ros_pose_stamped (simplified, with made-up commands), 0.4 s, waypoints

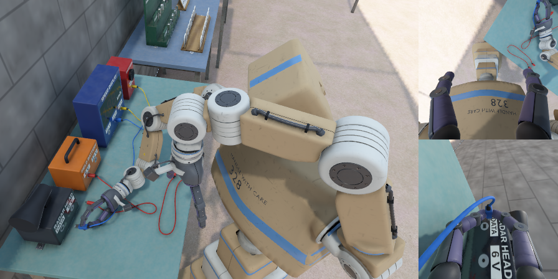R 497 -310 72, 91 41 -7, 13 -13 98, 6, tips 0 -10 145, 0 12 147. L 283 -28 452, 0 0 -100, 0 -100 0, 126, tips 0 75 146, 0 -74 147. Base. Camera 486 309 1037, -42 -57 -71, -85 53 8
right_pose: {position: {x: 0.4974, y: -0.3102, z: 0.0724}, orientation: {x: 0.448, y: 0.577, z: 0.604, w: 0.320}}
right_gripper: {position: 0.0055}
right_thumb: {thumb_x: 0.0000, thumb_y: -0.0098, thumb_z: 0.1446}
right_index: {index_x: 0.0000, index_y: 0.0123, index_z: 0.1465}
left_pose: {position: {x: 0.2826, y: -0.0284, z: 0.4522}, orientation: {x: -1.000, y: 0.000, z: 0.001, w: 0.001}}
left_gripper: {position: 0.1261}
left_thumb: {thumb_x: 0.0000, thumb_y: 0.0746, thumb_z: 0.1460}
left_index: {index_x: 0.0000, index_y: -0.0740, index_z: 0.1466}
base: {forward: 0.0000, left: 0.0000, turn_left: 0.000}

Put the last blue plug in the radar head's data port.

right_pose: {position: {x: 0.5268, y: -0.3222, z: 0.0507}, orientation: {x: 0.469, y: 0.561, z: 0.589, w: 0.346}}
right_gripper: {position: 0.0000}
right_thumb: {thumb_x: 0.0000, thumb_y: 0.0232, thumb_z: 0.1225}
right_index: {index_x: 0.0000, index_y: -0.0376, index_z: 0.1025}
left_pose: {position: {x: 0.2823, y: -0.0289, z: 0.4521}, orientation: {x: -1.000, y: 0.000, z: 0.002, w: 0.001}}
